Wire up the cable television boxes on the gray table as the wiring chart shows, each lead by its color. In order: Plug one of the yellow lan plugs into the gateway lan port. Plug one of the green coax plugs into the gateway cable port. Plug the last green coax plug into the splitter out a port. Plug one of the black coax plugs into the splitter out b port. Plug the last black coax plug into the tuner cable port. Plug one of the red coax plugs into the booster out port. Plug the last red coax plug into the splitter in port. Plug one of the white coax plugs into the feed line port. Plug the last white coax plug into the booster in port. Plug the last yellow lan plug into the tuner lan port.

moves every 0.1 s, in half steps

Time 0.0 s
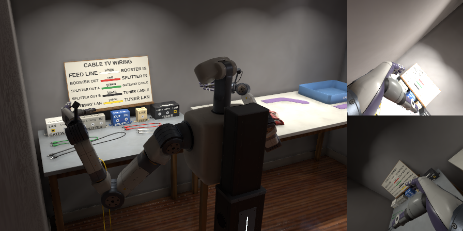C521 R546622701402499483483505598096t515488623i521606624m504606625r487607622l472604602e631686642 L402615578530499595595509470096t515512623i521394624m504394625r487393622l472396602e438696537

hold
B501500502
B503500508
B505500517
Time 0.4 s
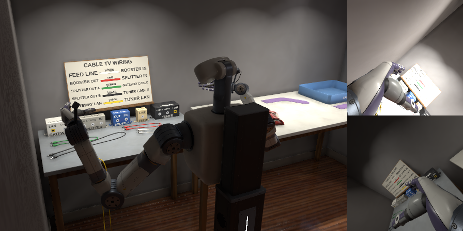C521 R543622701402499481481505598096t515488623i521606624m504606625r487607622l472604602e630686643 L402614576528499596596509472096t515512623i521394624m504394625r487393622l472396602e438696536

B508500525
B511500533
B513499541
B516498548
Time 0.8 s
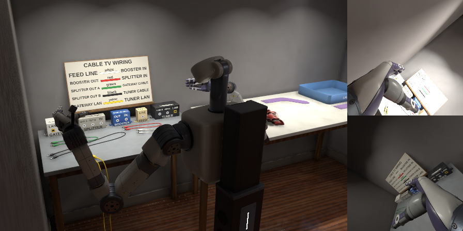C521 R524622704405499470470505595096t515488623i521606624m504606625r487607622l472604602e618686654 L397615563517499598598509483096t515512623i521394624m504394625r487393622l472396602e438696529

B519498555
B521497560
B523496566
B525494571
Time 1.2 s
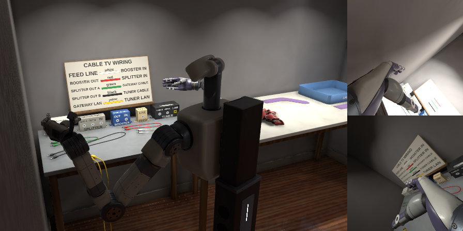C521 R491622704412499452452505588096t515488623i521606624m504606625r487607622l472604602e594686673 L393615542498499600600509502096t515512623i521394624m504394625r487393622l472396602e439696516

B526492574
B527490577
B528488579
B528486582
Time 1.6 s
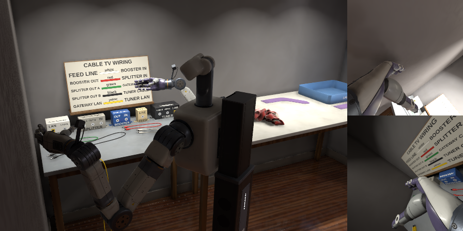C521 R452622699426499433433505574096t515488623i521606624m504606625r487607622l472604602e560686692 L396614518474499597596509526096t515512623i521394624m504394625r487393622l472396602e447696503

B527484581
B526483581
B524482581
B522481578
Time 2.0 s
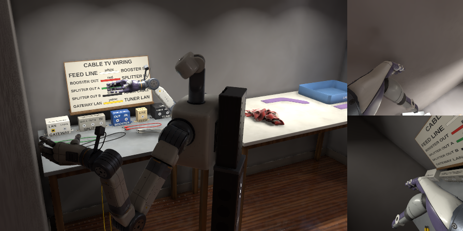C521 R418622685445499417417505555096t515488623i521606624m504606625r487607622l472604602e524686705 L408615496451499587587509548096t515512623i521394624m504394625r487393622l472396602e460696494

B520480575
B517481571
B515482567
B513482562
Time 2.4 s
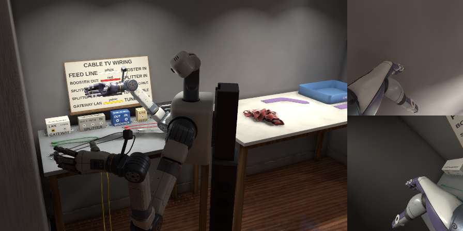C521 R395622667464499407407505536096t515488623i521606624m504606625r487607622l472604602e492686709 L425615480434499575575509566096t515512623i521394624m504394625r487393622l472396602e477696490

B510484555
B508486549
B506488541
B505490534
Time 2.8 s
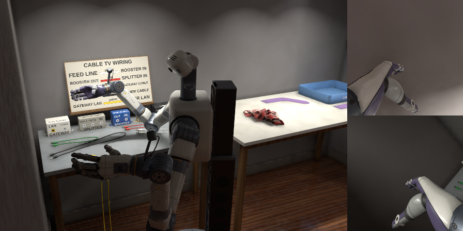C521 R383622653477499403403505523096t515488623i521606624m504606625r487607622l472604602e472686708 L439615472424499565565509576096t515512623i521394624m504394625r487393622l472396602e490696489

B504493525
B502495518
B501497509
hold
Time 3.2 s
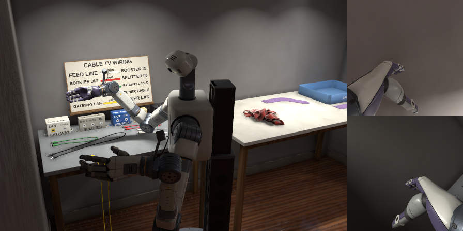C521 R380622648482499402402505518096t515488623i521606624m504606625r487607622l472604602e465686707 L444614470421499562561509579096t515512623i521394624m504394625r487393622l472396602e495696489

hold
hold
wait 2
Ri499500500m500493500r500499500
Ri497500500m500467494r500480501l501492504
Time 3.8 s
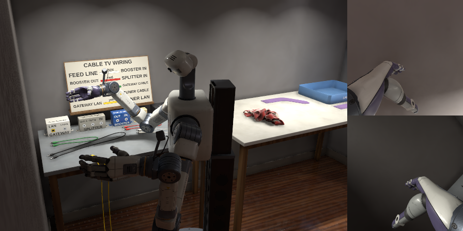C521 R380622648481499402402505519096t515488623i521606624m504605625r487607622l472604602e465686707 L444615470421499562561509578096t515512623i521394624m504394625r487393622l472396602e495696489

Ri495500500m501444473r501448487l503463506
Ri495500500m502448456r502437457l507439486
Rm501471460r502457447l507445457
Rm501491478r502485460l505472453
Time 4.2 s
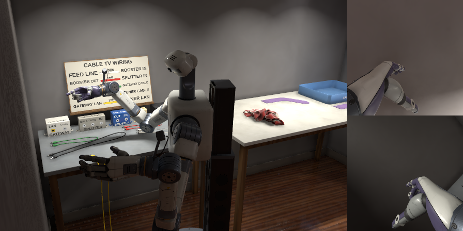C521 R380622648481499402402505518072t515488623i516605624m505545585r489541584l478543590e465686707 L444615470421499562561509578096t515512623i521394624m504394625r487393622l472396602e495696489

Rm501498493r501498486l501496471
Rm501499494r500500498l500500493
Rt500502501i500496501m500500495r500500497l500501497
R502510496500502500500t500512502i500484502l500500498
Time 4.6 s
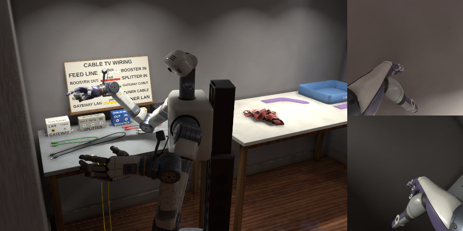C521 R380622648481499402402505519071t515488623i515605624m506543575r490540569l479538562e465686707 L444615470421499562561509578096t515512623i521394624m504394625r487393622l472396602e495696489

R508522491501504497500t500512501
R516538484504514491500t500513501i500494501
R520548479506528483500t500508500i500497500
R526556473509540476500e522524490
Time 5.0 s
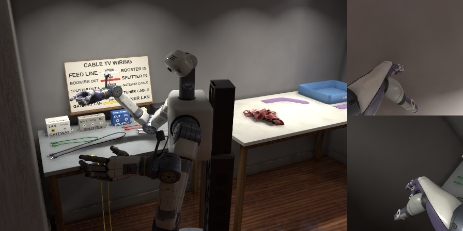C521 R382630646471503404405510529049t515504626i515592626m506544574r490540567l479539560e469689708 L444615470421499562561509578096t515512623i521394624m504394625r487393622l472396602e495696489

R529562470511546471500t500498499i500501500e505528472
R528564468511548471500t500507501i500487500m500500499r500500498l500500499
R525564467511550471500t500502500i500498500m501500500r500500499
R522554474510544473500t501516499i501485499m500500498r500500498l500501498
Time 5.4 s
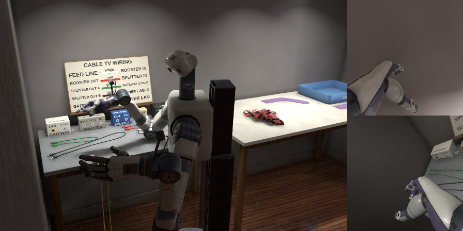C521 R387643640443518420424525560041t515507626i515583626m506544574r490540565l479539559e468694701 L444615470421499562561509578096t515512623i521394624m504394625r487393622l472396602e495696489

R517542477508536477500t500497498i500507499m500500499r500500499l501500500e463496468
R514536476507528480500t500495499m500500501r500500501l500500501e456440532
R513538479508528482500e445386578
R514546485509532479500l500500501e434374561
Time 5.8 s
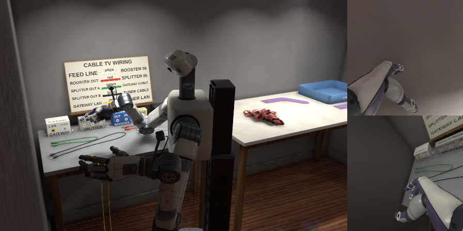C521 R390652635429531436444531577046t515505624i515589625m506543574r490540566l478539559e460684705 L444615470421499562561509578096t515512623i521394624m504394625r487393622l472396602e495696489

R514550485508538477500e426402508
R512546481508534477500e434442469
R510536478508526482500e443452466
R508528482505518485500e447408489
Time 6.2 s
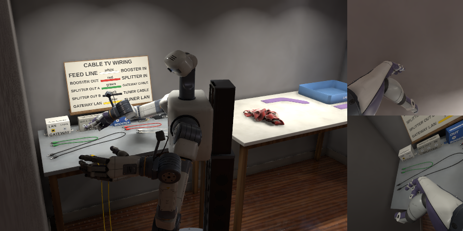C521 R392662633422544456469533589048t516504624i515590625m507544574r490540566l479539560e446668703 L444615470421499562561509579096t515512623i521394624m504394625r487393622l472396602e495696489

R506526487504518486500e448368502
R507526492504520486500e454364492
R509534488506524483500e454374464
R511552480508534474500e448376426 Le499498498
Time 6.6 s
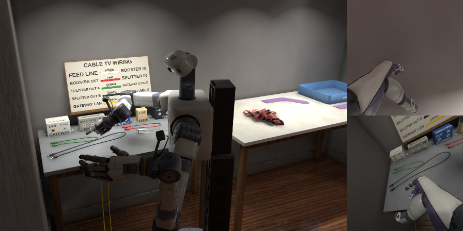C521 R394668630420552470485532594048t515504624i515590625m507544574r490540566l479539560e436642700 L444614471421499562561509578096t515512623i521394624m504394625r487393622l472396602e495696489

R511564475511546471500e447396396
R512570472513550470500e455434383
R512572472512550468500e467472390
R508572474510548469500e476498403
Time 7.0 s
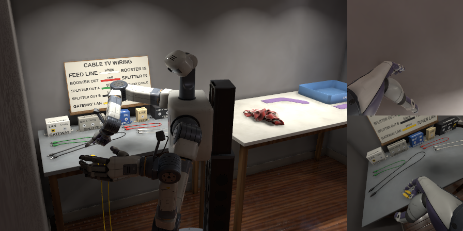C521 R396681627426567497519525595048t515504624i515590625m507544574r490540566l479539560e426627678 L444615470421499562561509579096t515512623i521394624m504394625r487393622l472396602e495696489

R506568478509544472500e483506415
R503560482507536475500e489512428
R501548486505528481500e494510450
R499536491504522486500e497510463
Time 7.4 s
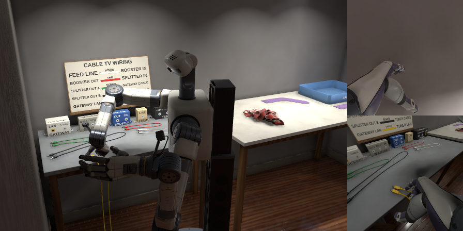C521 R398696623444580523552512584048t515504624i515590625m507544574r490540566l479539560e424629662 L444615470421499562561509578096t515512623i521394624m504394625r487393622l472396602e495696489

R500522496502514492500e499506478
R499510498e499500491
Re500500496
hold
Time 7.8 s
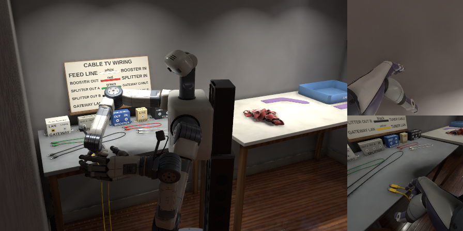C521 R398699623449581528558509581048t515504624i515590625m507544574r490540566l479539560e423629659 L444615470421499562561509578096t515512623i521394624m504394625r487393622l472396602e495696490

hold
R487500510e501484502
R477504520e502474503
R473516525e501488506
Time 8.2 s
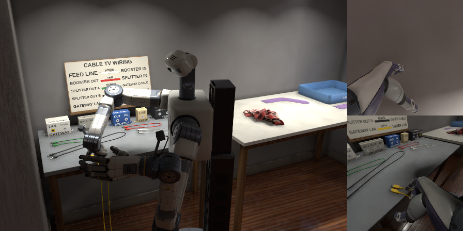C521 R395700625449581527558509581048t515504624i515590625m507544574r490540566l479539560e424627659 L444614470421499562561509578096t515512623i521394624m504394625r487393622l472396602e495696489

R475530521499502498500
R485532513
R492524507
R496514509
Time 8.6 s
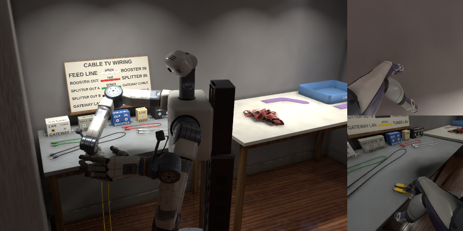C521 R392706628450582528559509581048t515504624i515590625m507544574r490540566l479539560e424629660 L444615470421499562561509578096t515512623i521394624m504394625r487393622l472396602e495696489

R494504517
R489500525
R488500528
R491500524
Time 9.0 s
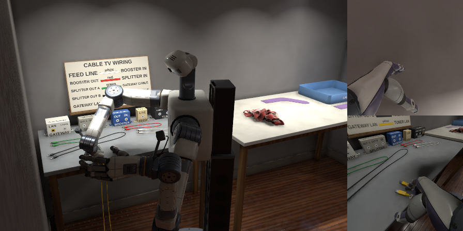C521 R390706632450582528559509581048t515504624i515590625m507544574r490540566l479539560e424629663 L444615470421499562561509578096t515512623i521394624m504394625r487393622l472396602e495696489

R493500516
R496500509
R498500504
hold
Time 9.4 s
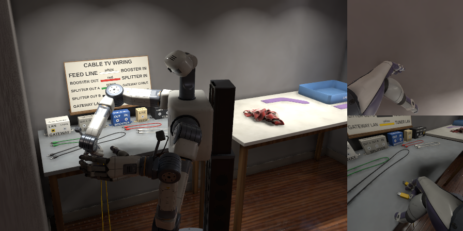C521 R389706635450582528558509581048t515504624i515590625m507544574r490540566l479539560e424629665 L444615470421499562561509578096t515512623i521394624m504394625r487393622l472396602e495696489

hold
hold
R503500501501500502500t500513500i500487500
hold
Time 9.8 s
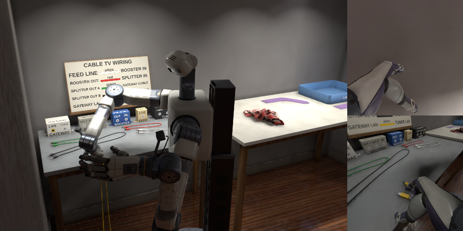C521 R389706635450582528559509581048t515504624i515590625m507544574r490540566l479539560e424629665 L444615470421499562561509578096t515512623i521394624m504394625r487393622l472396602e495696489

R503502501504500500500t500512500i500487500
R501504502508500498500t500510500i500488500
R502504499510500497500t500509500i500488500
R502504499509500499500t500508500i500495500
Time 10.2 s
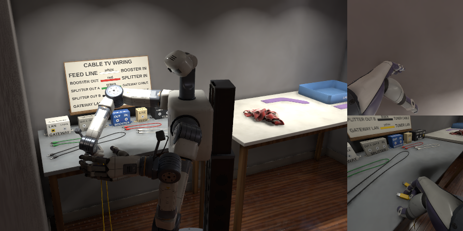C521 R389707635450581531558505581021t515521624i515570625m507544574r490540566l479539560e424630663 L444615470421499562561509578096t515512623i521394624m504394625r487393622l472396602e495696489

R502504499509500499500i500495500
R500504500508500498500t500508498i501490498m500500499r500500499l500500499
R501502502t500503500i500497500m499500500r499500500l501500500
R502502503t500511497i501490497m500500499r500500499l500500499
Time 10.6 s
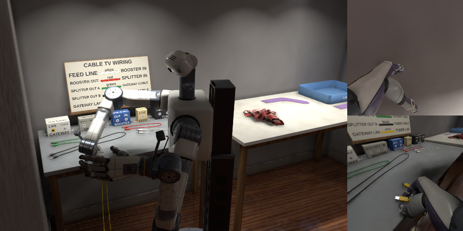C521 R390707635451580535558500581009t516529623i516561624m506543574r490540566l479539559e423631661 L444615470421499562561509578096t515512623i521394624m504394625r487393622l472396602e495696489

R505502504t502521493i503481492m500500497r500500497l500500498
R505500504t500502500i500498500m501500500r501500500l500501500
R504500507t499494502i499508502m500500501r500500501l500500501
R504500507t499493503i499510503
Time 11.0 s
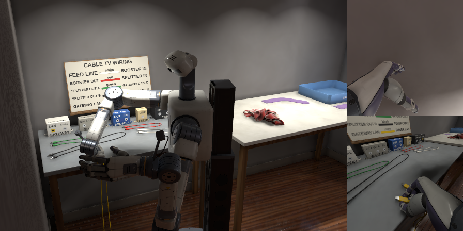C521 R391707636451580535558500581005t515532623i516560624m507543573r490540565l479539559e424630662 L444615470421499562561509578096t515512623i521394624m504394625r487393622l472396602e495696489

R503502505t499494502
R503500505t500497500i500502500
hold
Ri500498500
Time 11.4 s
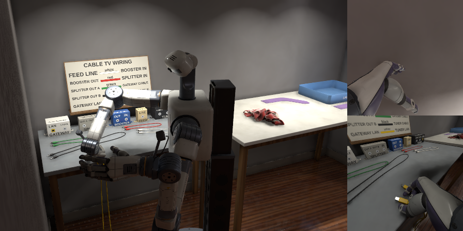C521 R391707637451580535558500581013t515527624i515566625m507544574r490540566l478539560e424630663 L444615470421499562561509578096t515512623i521394624m504394625r487393622l472396602e495696489

Rt500501500
hold
hold
hold
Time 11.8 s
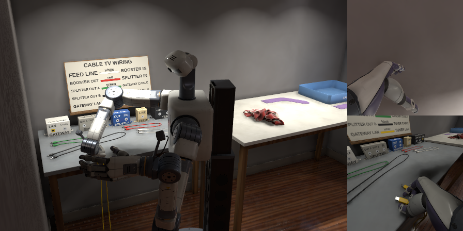C521 R391707637451580535558500581012t515528624i515565626m506544574r490540566l478539560e424630663 L444615470421499562561509578096t515512623i521394624m504394625r487393622l472396602e495696489

R501502497497500499500
R501502497494500497500i499500499
R500502496
R500504496495500496500
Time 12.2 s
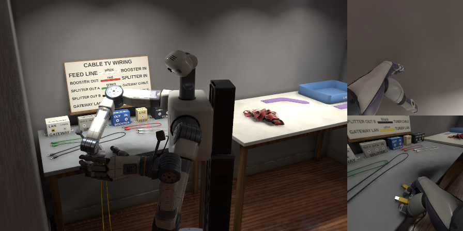C521 R391707637452581534559501581011t515528624i515565625m506544574r490540566l478539560e424630664 L444614470421499562561509578096t515512623i521394624m504394625r487393622l472396602e495696489

hold
hold
Rt499500500
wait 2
Rt499505500i500497500
hold
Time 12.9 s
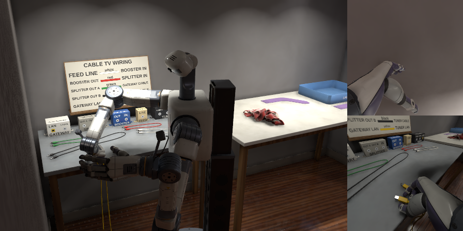C521 R391707636453582533559501581011t516529624i515565625m506544574r490540566l478539560e424630664 L444615470421499562561509578096t515512623i521394624m504394625r487393622l472396602e495696489

Ri500496500
Rt499505500i500496500
Rt499505500i500496500
Rt499505500i500495500
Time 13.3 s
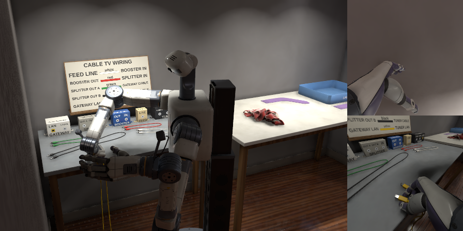C521 R391707636453582532559502581004t516534625i515561625m506544574r490540566l478539560e424630664 L444615470421499562561509578096t515512623i521394624m504394625r487393622l472396602e495696489

Rt499506499i500495500
Ri501496498
Rt501513495i502488495m500500498r500501498l501500498
Rt502521491i504480491m500500497r500500497
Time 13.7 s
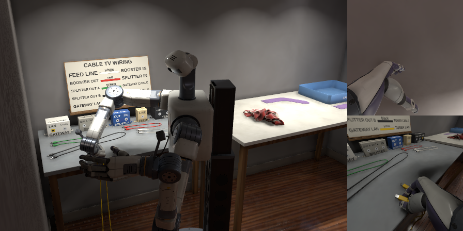C521 R391707636453582532559502581001t516536625i516560625m506544574r490540566l478539559e424630664 L444615470421499562561509578096t515512623i521394624m504394625r487393622l472396602e495696489

Rt502523490i504478491l501501497
Rm500500497r500500497
Rt501521491m500500497r500500497l501500498
Rm500500497r500500497l500500498
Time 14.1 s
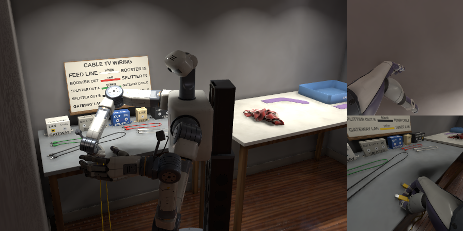C521 R391708636453582532559502581000t516538624i517560625m507544570r490540562l479540556e424630664 L444615470421499562561509578096t515512623i521394624m504394625r487393622l472396602e495696489

Rm500500497r500500497l500500498
hold
Rm500500497r500501497l500501498
hold
Rt502521492m500500497l500501498
hold
Rm500501498r499501499l500501498
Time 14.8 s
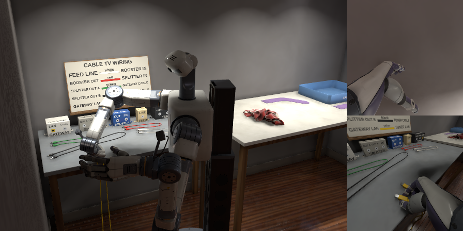C521 R391708636453582532559502581000t517538624i517560625m507544564r490541557l478541552e424630664 L444615470421499562561509578096t515512623i521394624m504394625r487393622l472396602e495696489

hold
hold
Rr500501499
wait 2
R491488508
R482474517498500501500
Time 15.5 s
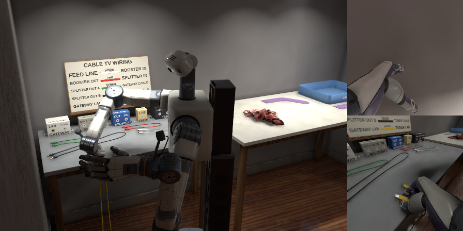C521 R390706637453582532559502581000t516538624i517560625m507545563r490542556l478542551e424630664 L444615470421499562561509578096t515512623i521394624m504394625r487393622l472396602e495696489

R463464535492502509500t502518493i502481493r500501500
R447464552483506519500t501511496i500488496m500500499
R430470570473510529500t501508497i500490497
R420480578465510536500
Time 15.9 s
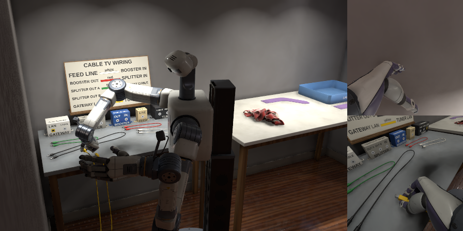C521 R378700648442578523561523576001t516537624i516560625m507545562r490543556l478542551e426624676 L444615470421499562561509578096t515512623i521394624m504394625r487393622l472396602e495696489

R414488584463512540500t502512496i502488496
R416494583461512541500t502514495i502486495
R418498582462512543500t502517494i503484494
R418502582460512544500t502519493i503482493
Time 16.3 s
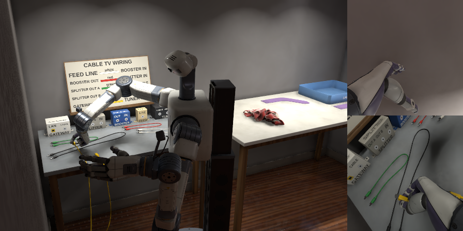C521 R361698663424564511556555562000t517537624i516559625m507545562r490543556l478542551e433625695 L444615470421499562561509578096t515512623i521394624m504394625r487393622l472396602e495696489

R419508576459512542500t502520492i503480492e534522563
R419510576460512544500t502521492i504479491e535524556
R420510574460512544500
R424512572460512544500
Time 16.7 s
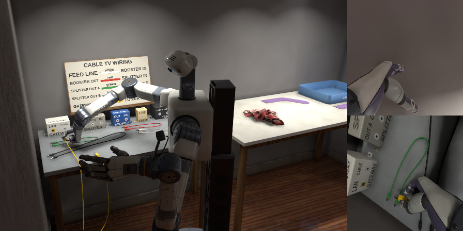C521 R342699681407537504536587534000t517538624i518559625m507545562r490543556l478542551e440630707 L444615470421499562561509578096t515512623i521394624m504394625r487393622l472396602e495696489

R424514569461512541500
R432516562465510539500
R440514553469510534500t503520492i501478490
R454514540475508528500
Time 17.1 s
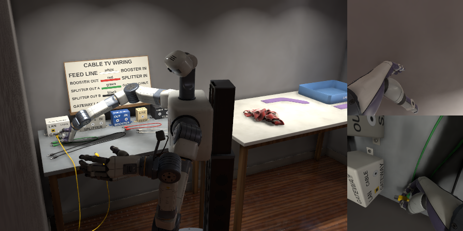C521 R328700693401513506514599510000t516538624i517559625m507545562r490543556l478542551e443639710 L444614470421499562561509578096t515512623i521394624m504394625r487393622l472396602e495696489

R468512525481504520500
R479510516487502514500
Rt504517494i503482493
R497504502t500512496i502488496r500500499
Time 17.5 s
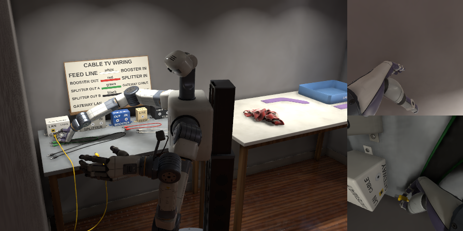C521 R324701697400505507505600502000t517537624i516559625m507545562r490543556l478542551e443643710 L444614470421499562561509578096t515512623i521394624m504394625r487393622l472396602e495696489

Rt499509497i501491497
Rt499510497i501490497
hold
hold
